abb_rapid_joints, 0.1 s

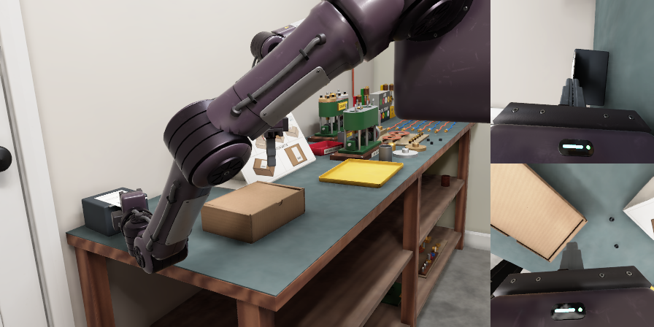R joints 99 22 -115 83 -70 11 106, 533 -111 124, 0 0 -100, 71 -70 0, 0. L joints 48 34 -99 49 46 13 -6, 709 212 75, 88 -47 1, 1 0 -100, 0. Torso joints 763. Base. Camera -139 782 397, 63 -74 -24, -77 -64 -6
T_ROB_R: MoveAbsJ [99.3,22.3,-114.7,83.3,-69.6,10.7,105.6], vmax, fine, tool0;
T_ROB_R: g_MoveTo 0.0;
T_ROB_L: MoveAbsJ [48.1,34.4,-98.9,48.8,46.4,12.9,-5.6], vmax, fine, tool0;
T_ROB_L: g_MoveTo 0.2;
Set_torso [762.8];
Set_base [0.0,0.0,0.0];

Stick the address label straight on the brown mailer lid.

T_ROB_R: MoveAbsJ [99.3,22.3,-114.7,83.4,-69.6,10.7,105.6], vmax, fine, tool0;
T_ROB_R: g_MoveTo 0.2;
T_ROB_L: MoveAbsJ [48.2,34.6,-99.0,49.3,46.4,12.7,-5.8], vmax, fine, tool0;
T_ROB_L: g_MoveTo 0.1;
